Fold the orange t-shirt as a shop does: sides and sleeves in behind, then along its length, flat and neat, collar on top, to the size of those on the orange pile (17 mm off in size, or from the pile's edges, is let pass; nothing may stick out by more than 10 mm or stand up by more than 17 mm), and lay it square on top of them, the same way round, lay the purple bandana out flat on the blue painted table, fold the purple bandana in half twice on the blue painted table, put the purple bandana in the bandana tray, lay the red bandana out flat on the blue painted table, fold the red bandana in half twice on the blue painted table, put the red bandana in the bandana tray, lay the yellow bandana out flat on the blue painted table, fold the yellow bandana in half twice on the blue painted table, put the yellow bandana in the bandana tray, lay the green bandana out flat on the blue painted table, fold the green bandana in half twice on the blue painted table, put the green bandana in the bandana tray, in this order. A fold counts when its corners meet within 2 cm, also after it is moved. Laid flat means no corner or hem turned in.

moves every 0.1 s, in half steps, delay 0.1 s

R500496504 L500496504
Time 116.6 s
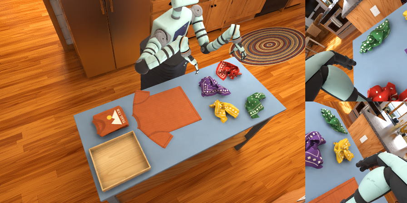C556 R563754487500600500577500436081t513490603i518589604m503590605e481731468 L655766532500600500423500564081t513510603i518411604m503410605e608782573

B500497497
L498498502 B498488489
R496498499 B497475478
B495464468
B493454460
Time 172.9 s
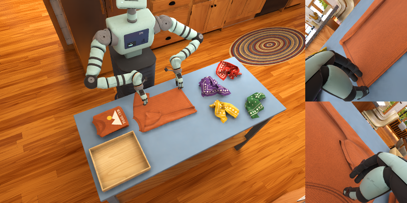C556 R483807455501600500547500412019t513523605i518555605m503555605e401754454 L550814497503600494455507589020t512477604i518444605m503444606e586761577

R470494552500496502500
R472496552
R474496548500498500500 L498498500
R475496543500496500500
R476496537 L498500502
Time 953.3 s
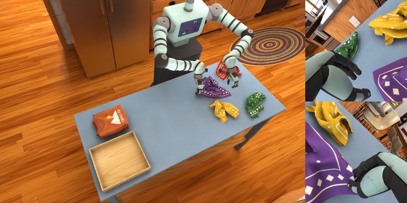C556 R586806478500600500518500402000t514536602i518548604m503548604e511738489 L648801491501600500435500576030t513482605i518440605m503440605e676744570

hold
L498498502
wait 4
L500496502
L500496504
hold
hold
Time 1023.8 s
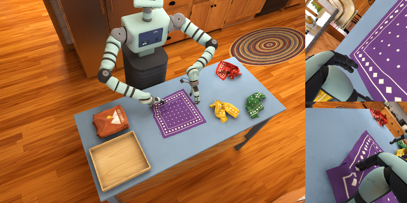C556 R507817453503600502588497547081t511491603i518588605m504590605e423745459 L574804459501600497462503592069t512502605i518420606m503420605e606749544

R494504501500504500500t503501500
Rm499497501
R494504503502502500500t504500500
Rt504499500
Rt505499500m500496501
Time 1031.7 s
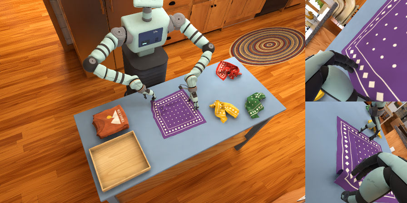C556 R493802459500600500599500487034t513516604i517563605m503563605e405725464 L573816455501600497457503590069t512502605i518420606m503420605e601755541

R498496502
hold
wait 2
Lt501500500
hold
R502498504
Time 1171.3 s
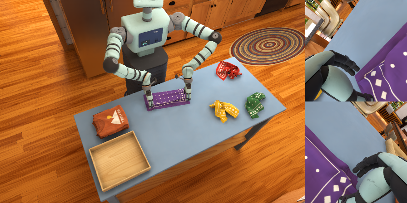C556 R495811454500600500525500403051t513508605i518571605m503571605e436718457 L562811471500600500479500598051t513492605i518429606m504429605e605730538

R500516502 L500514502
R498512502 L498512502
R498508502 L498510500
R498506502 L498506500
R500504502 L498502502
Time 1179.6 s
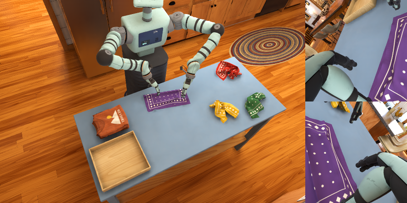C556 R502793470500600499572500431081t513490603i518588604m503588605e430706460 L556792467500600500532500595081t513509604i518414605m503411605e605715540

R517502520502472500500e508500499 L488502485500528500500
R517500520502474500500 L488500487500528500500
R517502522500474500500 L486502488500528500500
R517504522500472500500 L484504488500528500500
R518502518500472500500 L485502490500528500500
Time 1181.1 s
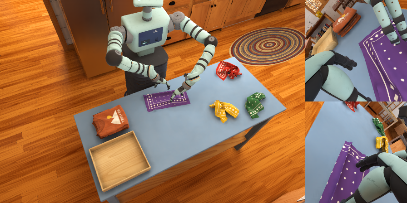C556 R517799481500600500600500496081t513490603i518588604m503588605e443706459 L542799458500600500588500548081t513509604i518414605m503411605e596732528

R519514506500478500500 L468514502500522500500
R517514506500480500500 L470514502500520500500
R515512506500484500500 L474514501500518500500
R513510506500486500500 L476512501498516500500
R513508504500488498500 L480508502498512502500
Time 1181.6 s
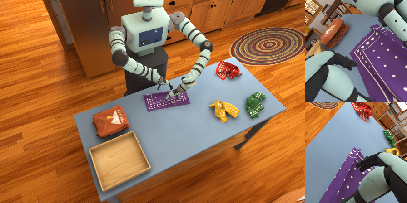C556 R522803482500600500599500515081t513490603i518588604m503588605e451707460 L534803458500600501595500530081t513509604i518414605m503411605e590739523

R508506503500492498500 L486504504500508500500
R504504503500494500500 L490502503500506500500
hold
hold
hold
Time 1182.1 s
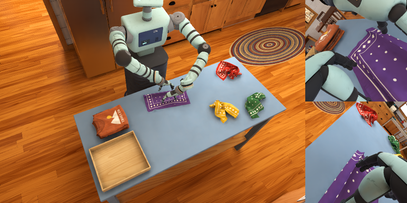C556 R524805483500600500597500523081t513490603i518588604m503588605e455708461 L530805458499600500597501522081t513509604i518414605m503411605e587742522

R498500502 L498498502
R498502502 L498502502e497498494
R500506502 L498506502
R500510502 L500508500
R498512502 L500512500
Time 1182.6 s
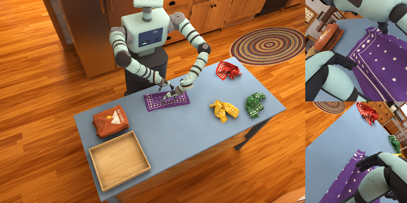C556 R524807483500600500597500523081t513490603i518588604m503588605e455709461 L530807458499600500597501522081t513509604i518414605m503411605e587741521

R498514502 L498516502
R498516502 L498516502
R498518502 L500516502498500498500
R500518502 L500516502
R500516500 L498516502
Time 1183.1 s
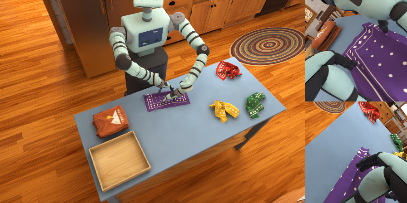C556 R524812483500600500597500523081t513490603i518588604m503588605e455714459 L530812457499600500597501522081t513509604i518414605m503411605e586745521

R500514500 L498512502
R498510502 L500510502
R499506504 L500508502
R500504502
L498498502
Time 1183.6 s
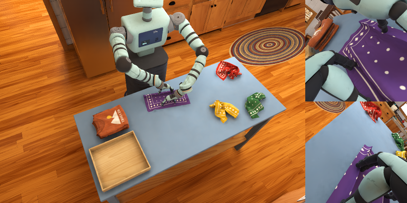C556 R524815483501600500597499523081t513490603i518588604m503589605e455718459 L530816457499600500597501522081t513509604i518414605m503411605e584748522

R498500502
L500498502
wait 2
Rm501499501
R498500502 L498498502
R498502502 L498500502
L500502502
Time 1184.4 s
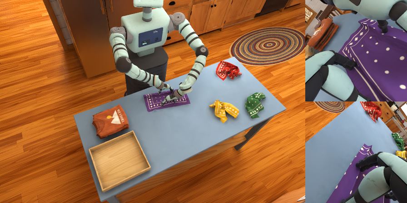C556 R524816483501600500597499523081t513490603i518588604m503590605e455719459 L530816457499600500597501522081t513509604i518414605m503411605e584748521

Ri499500499m501498500
R500502502 L500502502
Ri499499500m501498500
R498502502500502500500i499496501 Lt500501500
Ri499494502
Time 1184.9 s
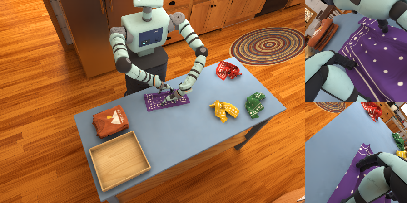C556 R525816483501600500597499523081t513490603i518588604m503589605e455720459 L530816457499600499597501522081t513509604i518414605m503411605e584748522

Ri499493502
R500502500i500502500 Lm500501500
Lt499500500
Rt499501500i501506499
hold
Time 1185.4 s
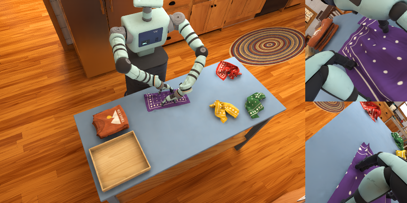C556 R525817483501600500598499522081t513490603i517584605m504588605e454720458 L530816457499600499597501522081t513510604i518414605m504411605e584749522

hold
Rt500507502i500495501m500496501 Lt500497501i500501500m500504501
Rt500512501i500489501m500491500 L498502502t500492501i500507500m500510500
Rt500516501i500487500m499487500 Lt500488501i500510500m500513501
R498504502i500489500m499488500 Lt500488500m500513500
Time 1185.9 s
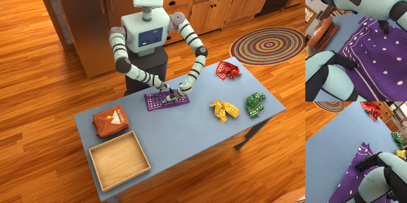C556 R524816483501600500598499522076t513494604i518581606m504585605e454720459 L530816457499600499597501522078t513507604i518418606m504415605e584749522

Rt500513500i500489500m500487500 Lt500488500i500509499m500513500
Rt500514500i500488500m500487500 L502504502t500487500i500511500m500512500
Rt501508500m500488500 Lt500486501i500512500m500512501
R498504500t501507500i500495500m500495500 L500504502t500494500i500501500m500500501
Rt501505500i500497500m500495500 Lt500491500i500503500m500501500
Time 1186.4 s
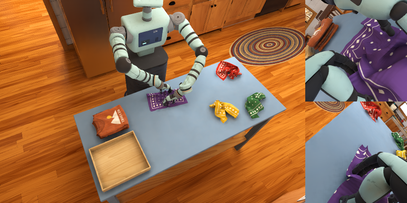C556 R524816483501600500598499522046t512508604i518566605m503567605e454720459 L530816457499600499597501522048t513493605i518433606m504432605e584748521

Rt501505500 L500504502t501487499i500505499m500502499
R500502500t501505500
Rt501505500 L498502502t501488499i500506499m500504500
R498504500i500498500 Lt501489499i500506500m500504500
Rt501507500i500495500m500498500 Lt501491499i500505500m500505500
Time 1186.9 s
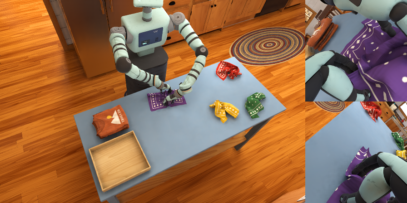C556 R525816483501600500598499522040t512512604i518565605m503564605e455720459 L530816457500600499597500522034t513482604i518438605m504434605e584748521

Rt501511499i500492499m500496500 Li500505500
Rt501511499i500492499 Lt500497500i500503500m500504500
Rt501510499i500493499m500496500 L500502502t499500500
R500502502t500505500i500497500
Rt500502500m500498500 Lt499502500
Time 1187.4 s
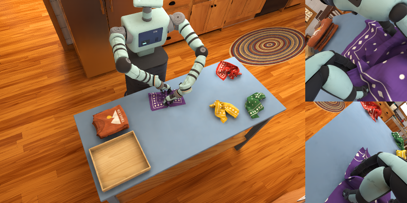C556 R524816483501600500598499522024t513521603i518557604m503560605e455720459 L530816457499600499597501522023t513476603i518443605m504439604e584748522

Rt500499500m500498500 Li500499501
L502504502t500503501
R498504502 Li500499500m500501501
Rt500499501 Lt500502501
Rt500498501i500501501 L500502502
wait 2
L500504502
hold
R498504500
Ri500501500 L502502502
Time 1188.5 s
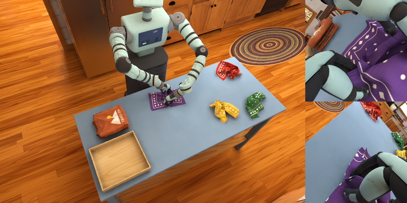C556 R524816483501600500598499522023t512521604i517556605m503558605e454720459 L530816457499600499597501522024t513478604i518442605m504440605e584748522

hold
hold
hold
R500502500 L500504502
hold
R498504500
L500502502
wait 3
Rt500502500i500498500m500498500 Lt500498500i500502500m500501500
Rt501506499i500495499m500497500 Lt500494498i500505499m500503499
Rt501509498i500494498m500496499 Lt501491498i500507499m500504499
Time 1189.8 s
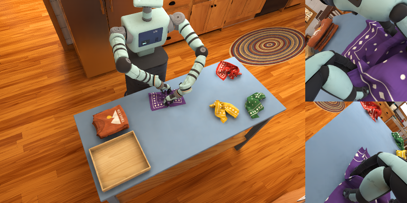C556 R524816483501600500598499522022t513522604i517556605m503557605e455720459 L530816457499600499597501522024t513478604i518443605m504440605e584748522

R500502502t501509498i500494498m500496499 Lt501491498
R500502502i500496499
Lt500496499i500503499m500502500
Rt500504499i500498500m500498500 L502502502t500497499m500502500
R498502502m500498500 Lt500497499i499503499m500502500
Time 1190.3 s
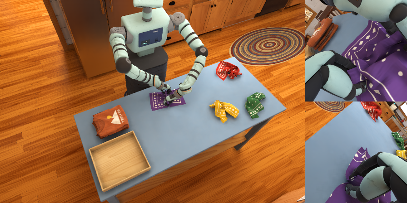C556 R524817483501600500598499522009t514529602i517549603m503553604e454720459 L530817457499600499597501522010t514469602i518449604m504445604e584748522

Ri500498500m500497500 L500502502
Rt500503500 Lt500498500
Ri500498500 Li500502500m500501500
Rt500504500i500498500 L500504502t500498500
R500504502t500504499i500497500m500497500 Lt500497500i500502500m500502500
Rt500504499 Li500502500
R498504500t500505499m500497500
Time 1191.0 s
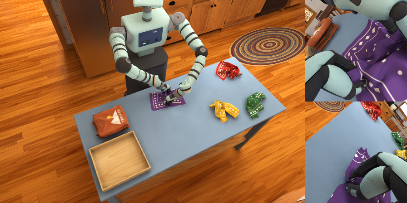C556 R524817483501600500598499522006t513530603i517547604m503551604e454720459 L530817457499600499597501522006t514468602i517451604m504447604e584749522

R498502500i500497499m500497500 Lt500497499i500503499m500502500
Lt500497499m500502500
Rt500506498i500496499m500496499 Lm500502500
L500502502t500497499i500503500
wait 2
Lt500496499i500503499m500502500
hold
Li500503499
hold
Rt501512496i500493497m501495499 Lt500490497i500507498m500503500
R498500500t502515494i499491496m501494498 L500500502t501487495i499509497m500504499
R498494500 L500496502t501487495i499510497
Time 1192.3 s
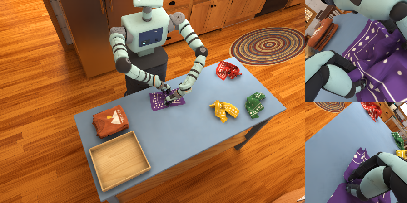C556 R524817483501600500598499522003t513531603i518545604m503549604e454720459 L530817457499600499597501522002t514466603i518452604m504451604e584749522

R500488502t502515494i499491496m500494498 L500490502t501486494i499511496m500504498
R500482504 L500482502
R499478504 L500476504t501485494i500511496m500504499
R498474502498498500500m500493497 L500474504m500504499
R498474502t502514494i500490496 L500474502
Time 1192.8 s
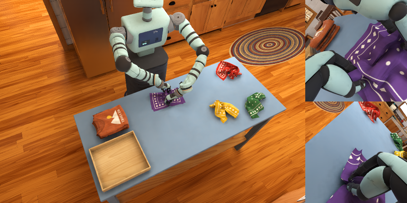C556 R524813483501600500598499522001t513533602i517545604m503548605e454717459 L530813457500600499597501522001t514466603i517452605m504452604e585747522

R500472502 L498472502i499512495m500505498
R500472502t502515494 L498472502t501484493
R500474502 L500474502502500500500
R498476502 L500476504
R498478502 L498476502
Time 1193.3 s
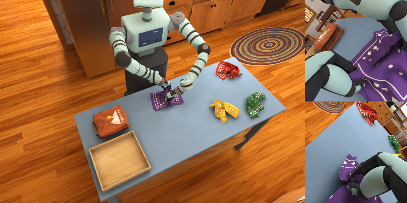C556 R525806483501600500597499523001t513533603i518545604m503547605e455709460 L530806457500600500597500522001t514466603i517452605m503453604e587743522

R498480502m501494497 L498478502
R498484502 L500484502
R500488502 L500490502
R500492502 L500492502
hold
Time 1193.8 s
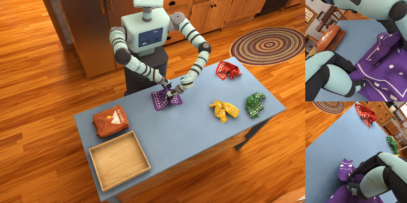C556 R524802483501600500597500523001t513533603i518545604m504547605e454705461 L530802457500600500597500522001t513466603i517452605m503453604e588740522

hold
hold
R498492502 L498492502
R498486502 L498486502
R500478502 L498478502
R500472502 L498470502
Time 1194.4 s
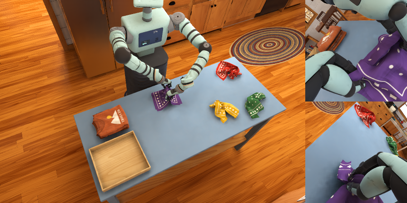C556 R524800483501600500597499523001t513533603i518545604m504547605e454703462 L530801457500600500597500522001t513466603i517452605m503453604e588739522

R498466502 L498464502e502476498
R499462504 L499460504
R499460504 L498458502498500500500
R498462502502500500500 L498462502
R498466502 L498466502
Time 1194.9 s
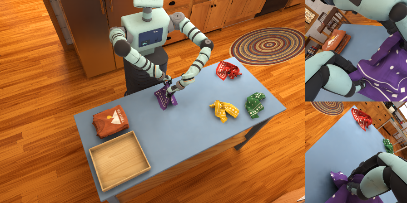C556 R524791483501600500597499522001t513533603i518546604m504547605e454693466 L530791458499600499597501522001t513466603i517452605m503453604e589733522

R500472502 L500470502
R502478502 L502476502
R506480501 L506480501
R512480502 L512482502
R518482502 L519482504
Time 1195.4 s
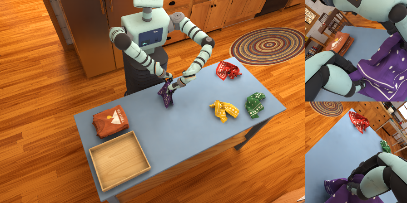C556 R525784483501600501597499522001t513533603i518546604m504547605e455686470 L531784457499600500597501522001t513466603i517452605m503453604e590729522

R523482503 L523480503
R527482503 L526482501
R530482500 L530484500
R531484502 L532484502
R531486502 L531484502
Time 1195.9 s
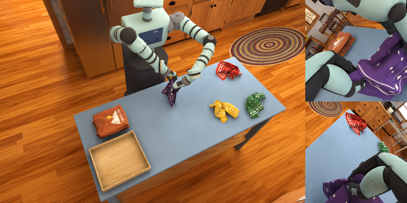C556 R533780483501600501597499523001t513533603i518546604m504547605e462681476 L539780457499600500597501522001t513466603i517452605m503453604e593728525

R531486502 L531486502e507492507
R529486502 L530486500
R526486501 L526488501
R522490501 L522490501
R518492502 L518490502
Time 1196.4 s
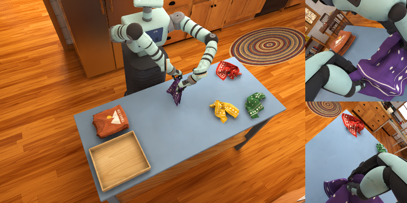C556 R541777483500600500597499523001t513533603i518546604m504547605e471679482 L547777457499600500597501522001t513466603i517452605m503453604e596726527

R514492500 L512492501
R506494501 L506496501
R500496502 L502496502
hold
hold
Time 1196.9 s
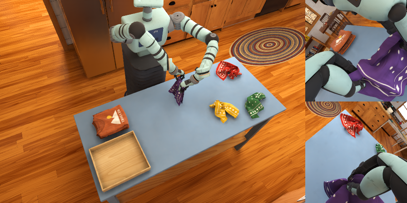C556 R544776483501600500597499523001t513533603i518546604m504547605e474678485 L550776457499600500597501522001t513466603i517452605m503453604e597726528

R498498502
hold
L498498502
hold
L496498502
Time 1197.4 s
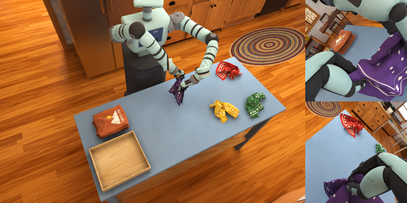C556 R544777483501600500597499523001t513533603i518546604m504547605e474678485 L550776457499600500597501522001t513466603i517452605m503453604e597726528

hold
hold
hold
hold
hold
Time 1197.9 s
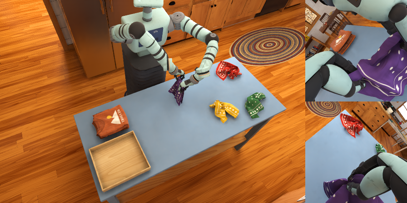C556 R544777483501600500597499523001t513533603i518546604m504547605e474678485 L550777457499600500597501522001t513466603i517452605m503453604e597726528

hold
R496498500500500496500 L496500500500500498500
R494502501501500494500 L494502501501500494500
R492506499503500490500 L492504499503500490500
R488508499502498488500 L490506499502500488500
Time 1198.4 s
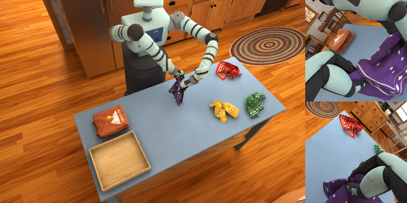C556 R544777483504600501597496523001t513533603i518546604m504547605e472680482 L550777457502600500597498522001t513466603i517453605m503453604e596725528

R486510498504498483500 L488510498504500483500
R486512500504500481500 L486512498504500481500
R484514498504500481500 L484512498504500481500
R484514498506500481500 L482512498504500481500
R484514498504500483500 L484512500504500483500
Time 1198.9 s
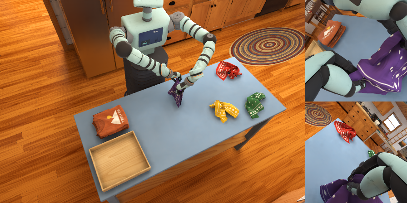C556 R541781482520598504595480523001t513533603i518546604m504547605e456695465 L547781456518598504596481522001t513466603i517453605m503453604e591723524

R482512498502500486500 L484510500504500487500
R480510499502500488500 L482510498502500488500
R478510499503500490500 L477510497501500490500
R471512498503500490500 L469510498501500490500e467496478
R465512496503500490500 L466510498503500490500e463494478
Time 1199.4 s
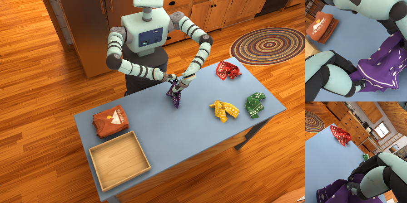C556 R536785481531595507592468522001t513533603i518546604m504547605e442712458 L542785455530595507593469521001t513466603i517453605m503453604e584722519

R461510497503500490500 L463508497503500492500
R464508498503500492500 L461508497501500492500
R468508498503500494500 L464508498499500494500
R472508499501500494500 L472506499500500496500
R478506501 L480504500501500496500
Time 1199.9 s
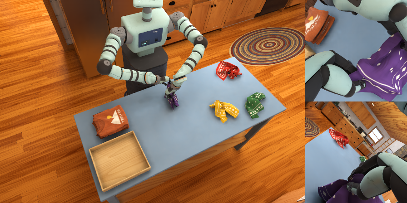C556 R527788479539592509589460521000t513533603i518546604m504547605e427723457 L532788454537593508590462521001t513466603i517453605m503453604e575721513

R486502502500500498500 L488502501
L494500503i500512495
hold
hold
hold
